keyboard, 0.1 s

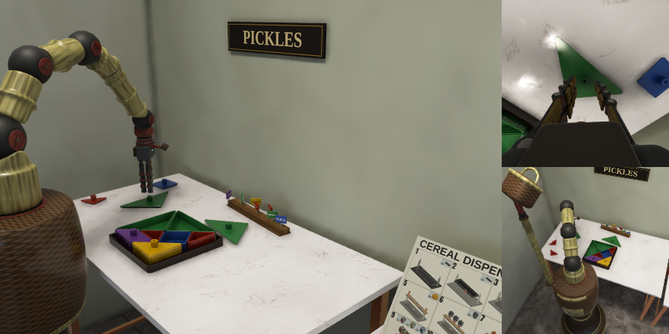R -426 680 1864, 0 100 1, 7 -1 100, 39. Base. Camera 757, 0 31 95, 100 1 0

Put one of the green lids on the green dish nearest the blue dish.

> s1
